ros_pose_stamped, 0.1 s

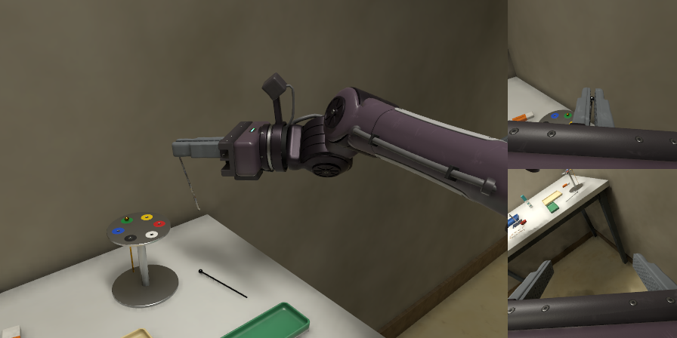R 416 -74 112, 22 89 -40, 88 -35 -32, 110. L 578 573 207, 73 68 -10, 68 -73 -6, 5. Camera 0 838 460, 75 -51 -42, -56 -83 0
right_pose: {position: {x: 0.4162, y: -0.0737, z: 0.1123}, orientation: {x: -0.737, y: -0.393, z: -0.365, w: 0.411}}
right_gripper: {position: 0.1100}
left_pose: {position: {x: 0.5775, y: 0.5732, z: 0.2074}, orientation: {x: -0.699, y: -0.250, z: -0.615, w: 0.265}}
left_gripper: {position: 0.0052}

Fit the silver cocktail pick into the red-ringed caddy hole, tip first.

right_pose: {position: {x: 0.4164, y: -0.0739, z: 0.1121}, orientation: {x: -0.737, y: -0.393, z: -0.366, w: 0.411}}
left_pose: {position: {x: 0.5694, y: 0.5874, z: 0.2157}, orientation: {x: -0.620, y: -0.257, z: -0.678, w: 0.301}}
left_gripper: {position: 0.0000}
